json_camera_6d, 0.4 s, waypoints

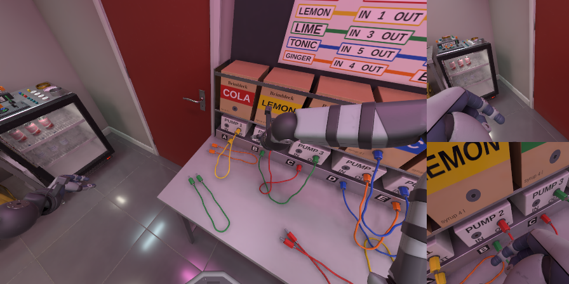R 172 -14 614, -48 -5 88, 86 19 48, 17, tips 13 19 105, 13 60 106, 5 36 62, -8 34 56. L -411 133 513, 37 17 91, 82 41 -41, 16, tips 13 -19 105, 13 -60 105, 6 -36 62, -8 -34 56. Base. Head 0 45. Camera 648, 0 -71 -71
{"right": {"position": [0.172, -0.014, 0.614], "rotation": [0.192, -0.980, 0.047, 0.857, 0.191, 0.479], "gripper": 0.017, "thumb": [0.013, 0.019, 0.105], "index": [0.013, 0.060, 0.106], "middle": [0.005, 0.036, 0.062], "ring": [-0.008, 0.034, 0.056]}, "left": {"position": [-0.411, 0.133, 0.513], "rotation": [0.442, -0.897, -0.014, 0.817, 0.408, -0.407], "gripper": 0.016, "thumb": [0.013, -0.019, 0.105], "index": [0.013, -0.060, 0.105], "middle": [0.006, -0.036, 0.062], "ring": [-0.008, -0.034, 0.056]}, "base": [0.000, 0.000, 0.000], "head": [0.001, 0.785]}

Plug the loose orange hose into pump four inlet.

{"right": {"position": [0.112, -0.015, 0.673], "rotation": [-0.220, -0.975, 0.020, 0.714, -0.147, 0.685], "gripper": 0.017, "thumb": [0.013, 0.019, 0.105], "index": [0.012, 0.059, 0.106], "middle": [0.006, 0.036, 0.062], "ring": [-0.008, 0.034, 0.055]}, "left": {"position": [-0.411, 0.133, 0.513], "rotation": [0.441, -0.897, -0.014, 0.817, 0.408, -0.407], "gripper": 0.016, "thumb": [0.013, -0.019, 0.105], "index": [0.013, -0.059, 0.105], "middle": [0.006, -0.036, 0.062], "ring": [-0.009, -0.034, 0.056]}, "base": [0.000, 0.000, 0.000], "head": [0.001, 0.785]}
